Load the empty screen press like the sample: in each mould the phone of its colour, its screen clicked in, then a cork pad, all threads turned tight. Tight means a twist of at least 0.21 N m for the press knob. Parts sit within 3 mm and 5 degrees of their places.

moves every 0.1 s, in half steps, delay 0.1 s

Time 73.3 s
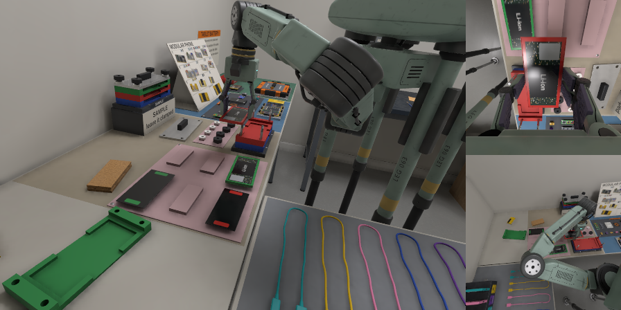C528 R513562442500600500404500526065e543517358

R563504590e436492551
R561512586501502498500e425504557
R553536574e428516554
R540560558e441522545
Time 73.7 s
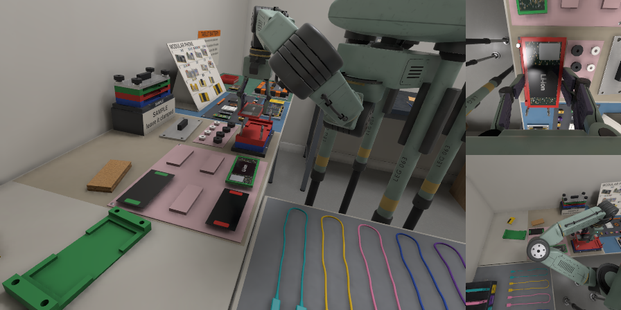C528 R526565459500600499404500527065e529516370

R524572534e448548527
R510568513e463556510
R503552503
R502534501
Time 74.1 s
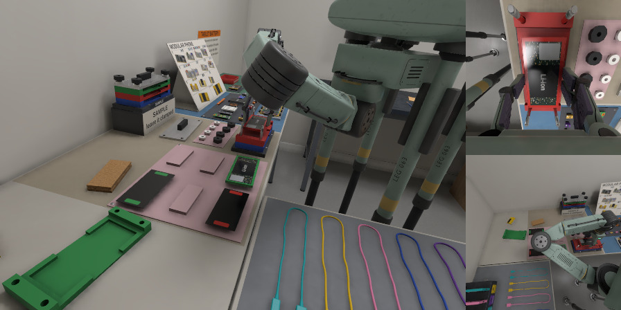C528 R529578464500600500404500527065e522525374

R500518500
hold
hold
hold
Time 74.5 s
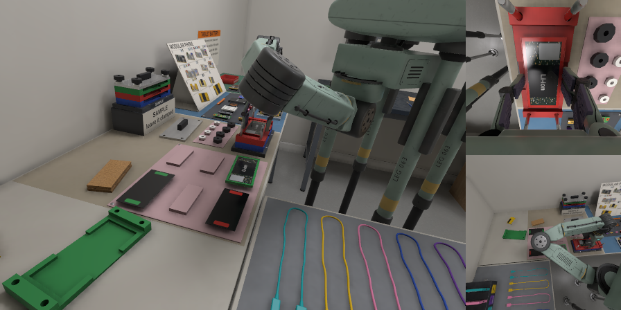C528 R529581464500600500404500527065e521526374

R500504500
R500510500
R502514501
R500512500
R500506500
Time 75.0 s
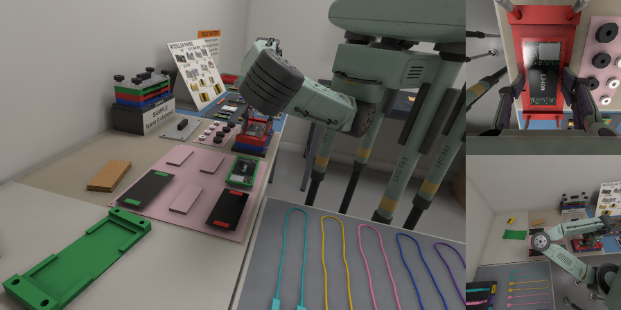C528 R530583464500600500404500527065e521527374

R500502500
hold
hold
R500502500500500500510
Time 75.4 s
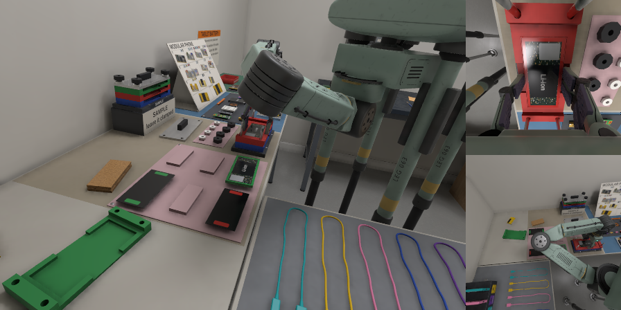C528 R529584464500600500404500527065e521527374

hold
hold
hold
hold
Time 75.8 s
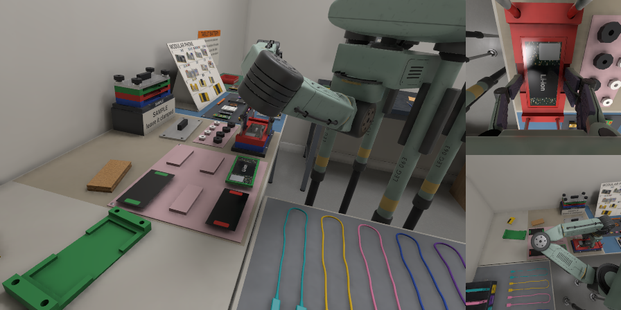C528 R529584464500600500404500527076e521527374

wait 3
R500478500
R500456494
R493436471
R487430444
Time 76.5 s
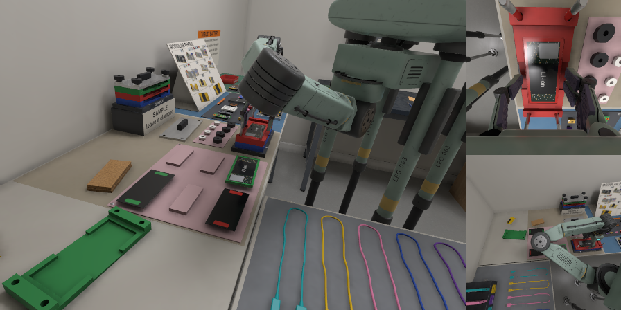C528 R529578463500600500404500527076e523526372

R482434422e559510437
R481448411e580500431
R481470402e599496427
R480488397e612496430
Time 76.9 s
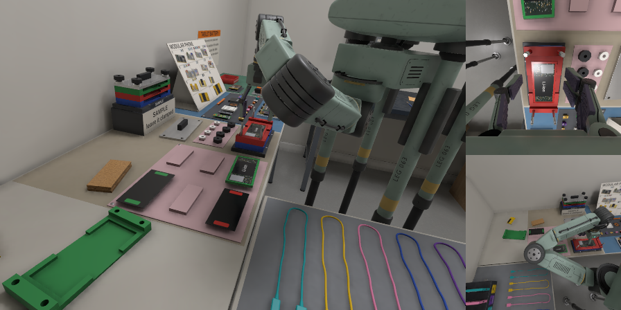C528 R525565446500600501404500527076e540526357

R480506397e614500440
R479516398e611506450
R479522398e610504460
R479526398e604500473
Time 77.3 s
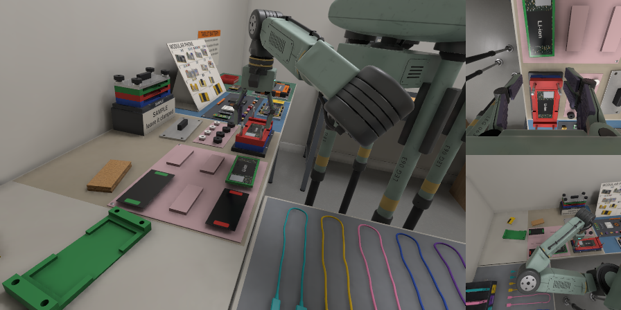C528 R521566424500600501404500527076e563528345

R479528398e596502479
R479528398e580516484
R479528401e573506491
R478530400e562508495
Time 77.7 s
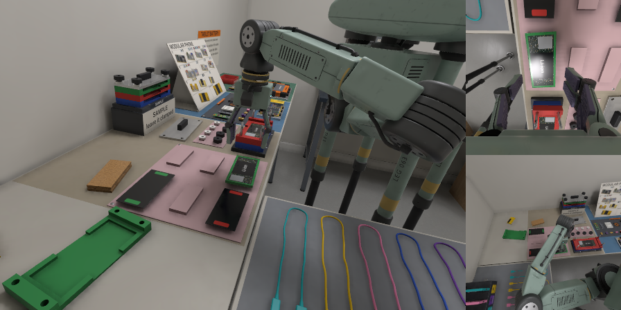C528 R516572403500600501404500527076e582530341

R479528398e546520495
R478528400e533534492
R478530400e526532494
R479530404
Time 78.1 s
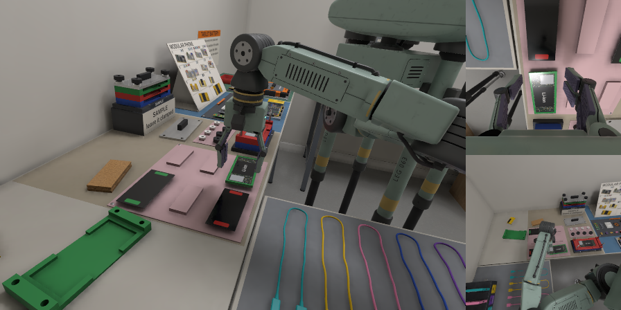C528 R511578381500600501404500527076e590536339

R482528422
R487526441
R492522469
R496514489
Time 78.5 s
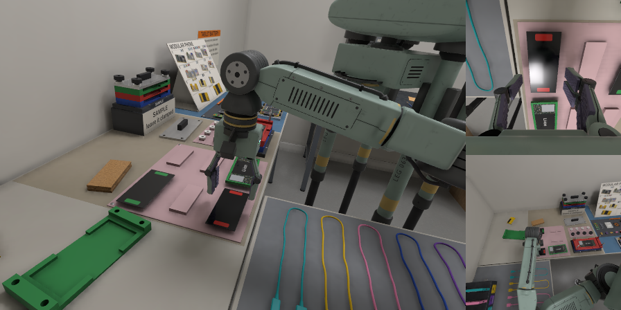C528 R508584366500600501404500527076e593541338

R497508500
R499506502
hold
hold
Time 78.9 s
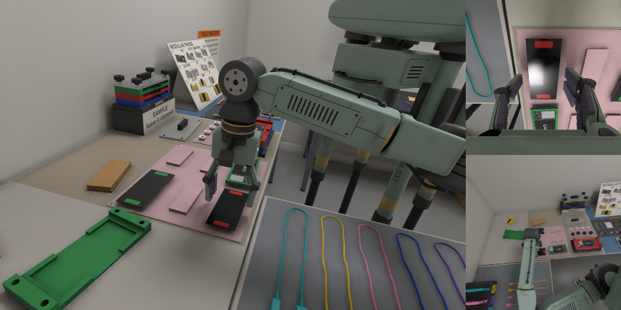C528 R508586366500600500404500527076e592542338

hold
R499510502
R499520502
R499524502e500504500
